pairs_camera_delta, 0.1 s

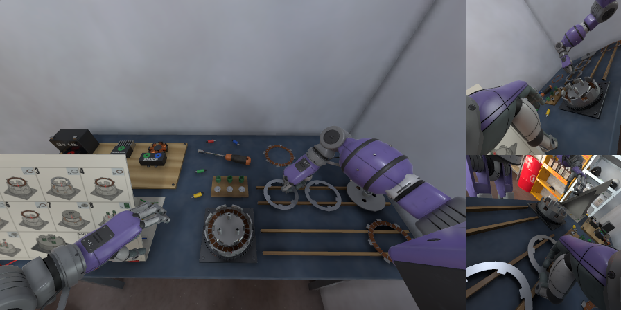R 212 124 613, 4 67 75, -94 28 -20, 3, tips 18 33 106, 18 59 107, 6 43 67, -10 40 60. L -188 187 403, 23 39 89, -54 81 -22, 70, tips 15 -4 125, 21 -89 125, 4 -89 125, -12 -90 122. Base. Camera 539, 0 -68 -74

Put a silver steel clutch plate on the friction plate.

R: position x=+0 y=+1 z=+1 rotation rx=-0.1 ry=+0.0 rz=+0.0 grip=-3 thumb thumb_x=+0 thumb_y=+4 thumb_z=-2 index index_x=+1 index_y=-6 index_z=-3 middle middle_x=+0 middle_y=+0 middle_z=-3 ring ring_x=+0 ring_y=+0 ring_z=-2 | L: position x=+0 y=+0 z=+0 grip=+1 thumb thumb_x=+0 thumb_y=-1 thumb_z=+0 index index_x=+0 index_y=+0 index_z=+0 middle middle_x=+0 middle_y=-1 middle_z=+0 ring ring_x=+0 ring_y=+0 ring_z=+0 | base forward=+0 left=+0 turn_left=+0.0
